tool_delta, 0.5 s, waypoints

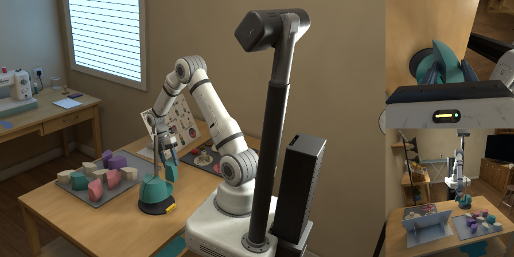R -72 812 1353, 34 88 -33, 83 -44 -33, 50. Base. Camera 977, 2 42 91, 100 -4 0

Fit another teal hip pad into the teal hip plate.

R449509517497500506494 B500500500
